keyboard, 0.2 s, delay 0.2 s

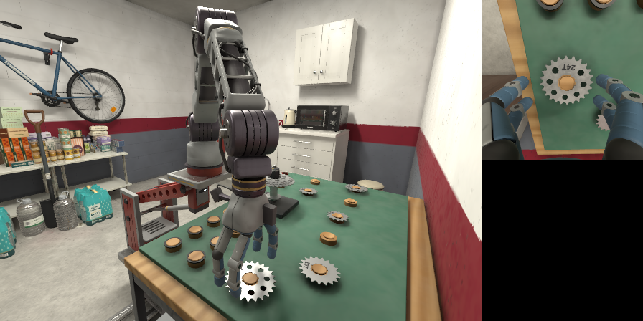R 16 293 353, 1 100 0, 61 0 79, 99, tips 18 -58 146, 18 57 146, -18 57 147, -18 -58 146. Camera 359, 0 24 97, 100 -1 0

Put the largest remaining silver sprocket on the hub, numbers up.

> d3 f12 w3 e3 z3
